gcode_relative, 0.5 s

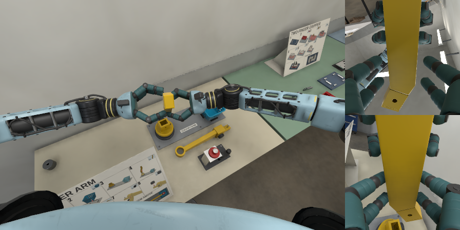R 438 33 330, -8 97 -24, 91 17 39, 37, tips 18 -26 130, 19 27 131, -19 27 131, -19 -27 131. L 408 56 393, 18 -98 0, 91 17 38, 58, tips 19 37 130, 19 -37 131, -19 -37 131, -19 37 131. Base. Head 3 57. Camera 125 4 764, 54 3 -84, 5 -100 0

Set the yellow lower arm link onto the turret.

T1 G91 G1 X3.6 Y2.5 Z0.3 A1.2 B2.1 C-4.6 S22.5
T2 G91 G1 X-13.4 Y72.7 Z0.9 A0.0 B0.0 C0.0 S58.1
